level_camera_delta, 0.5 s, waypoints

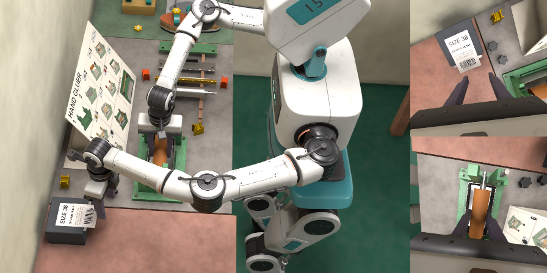R -60 1530 1113, 0 100 0, -100 0 4, 43. L -207 1501 897, 0 100 0, 27 0 96, 61. Base. Camera 1616, 4 79 61, 100 -5 0

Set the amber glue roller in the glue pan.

R501510500500500500490 L500500500 B500500500
